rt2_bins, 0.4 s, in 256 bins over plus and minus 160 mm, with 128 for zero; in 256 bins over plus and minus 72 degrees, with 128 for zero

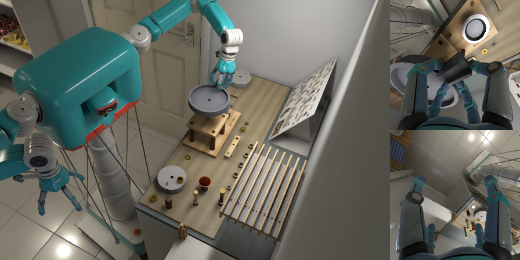R 328 -360 372, 0 0 -100, 0 100 0, 126, tips 0 -73 123, 72 0 123, 0 72 123, -72 0 123. L 377 409 280, 5 -26 -96, -20 94 -27, 48, tips 0 39 122, 35 0 122, 0 -22 123, -8 0 123. Base. Camera 952 -543 1279, -39 52 -76, 79 61 1

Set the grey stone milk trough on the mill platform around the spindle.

0 128 128 128 128 128 128 0 128 128 128 128 128 128 128 128 128 128 128 128 128 128 121 128 128 128 189 128 128 128 129 128 128 128 128 128 128 128 128 128 128 128
